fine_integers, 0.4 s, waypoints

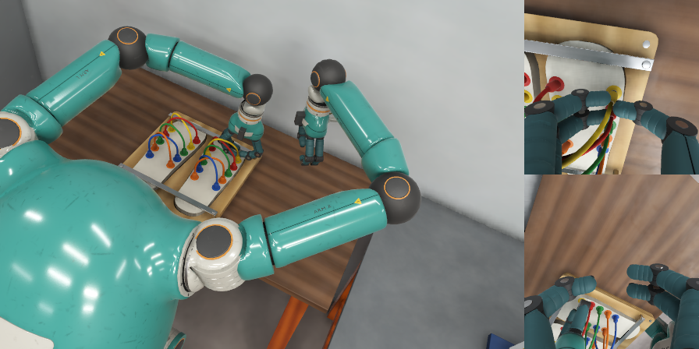R 505 -252 934, -2 -1 -100, -82 -57 2, 32, tips 0 -25 129, 12 24 131, -12 24 131. L 494 -86 835, 0 8 -100, 9 -99 -8, 2, tips 0 10 130, 12 -9 130, -12 -9 131. Base. Camera -285 -379 1752, 62 17 -76, 43 -89 15
50525,-25204,93393,27671,-14453,-138,3178,0,-2508,12950,1151,2395,13084,-1151,2365,13065,49378,-8597,83543,-30587,-1316,12,233,0,1035,12979,1151,-912,13042,-1152,-903,13069,0,0,0

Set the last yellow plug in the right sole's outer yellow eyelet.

50505,-25214,93402,27673,-14455,-137,3187,0,-2586,12950,1151,2429,13078,-1152,2376,13057,49342,-8584,83608,-30285,-1315,36,0,0,336,12998,1152,-135,13053,-1151,-157,13089,-13,12,0
